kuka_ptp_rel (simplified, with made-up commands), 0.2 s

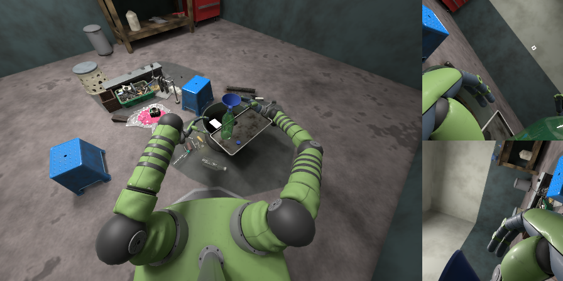R joints 51 90 69 55 11 70 -9, 725 -252 571, -33 89 30, 93 36 -5, 77, tips 15 -5 144, 23 87 144, 6 87 144. L joints -18 89 -37 81 -39 -89 111, 704 -30 406, -5 -100 -3, -100 5 -3, 115, tips 15 24 142, 23 -106 144, 6 -106 143. Torso joints 87. Camera 45 -7 1188, 56 -4 -83, -8 -100 0

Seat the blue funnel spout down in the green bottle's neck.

R: PTP_REL {A1 -2.29, A2 0.43, A3 -0.11, A4 -7.35, A5 0.12, A6 4.92, A7 1.21}
R: GRIP(77.0)
L: GRIP(115.2)
